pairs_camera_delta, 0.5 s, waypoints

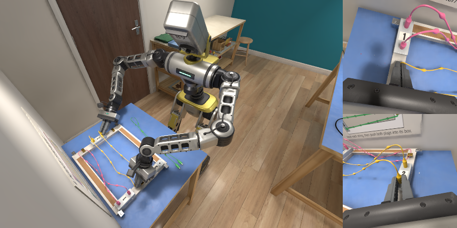R -388 104 875, -27 93 -26, -95 -21 22, 11. L -150 311 686, -28 88 38, -75 -45 48, 1. Base. Camera 741, -1 -71 -71

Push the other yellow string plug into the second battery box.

R: position x=+0 y=+0 z=+2 rotation rx=+1.4 ry=+0.6 rz=-0.5 grip=-10 | L: position x=-1 y=+1 z=+1 rotation rx=+0.1 ry=+0.1 rz=-0.1 grip=-1 | base forward=+0 left=+0 turn_left=+0.0
